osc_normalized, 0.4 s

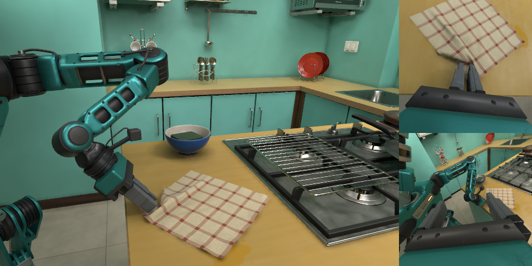R 379 -75 1280, -29 90 -32, 96 28 -8, 94. L 411 226 920, 52 41 -75, 63 -77 1, 13. Camera 742 -168 1272, -44 83 -35, 88 47 2

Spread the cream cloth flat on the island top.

[0.000, 0.000, 0.000, 0.000, 0.000, 0.000, -1.00, -0.092, -0.112, 0.030, -0.060, 0.064, 0.337, 0.73]
